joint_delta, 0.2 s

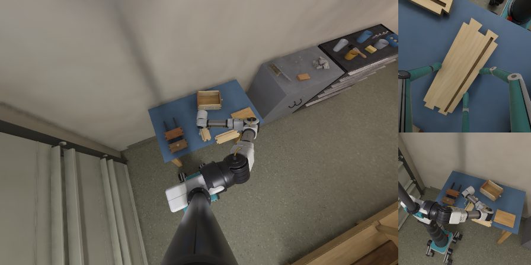R joints 46 49 -82 106 55 -74 -23, 473 -239 16, -1 -1 -100, 13 99 -1, 88, tips 0 -67 198, 36 24 199, -35 24 199. Torso joints 525. Base. Camera 27 -31 1224, 33 -13 -93, -38 -92 0

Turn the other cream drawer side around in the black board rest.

R499498499496498502498485t500532499i497479498m504479498
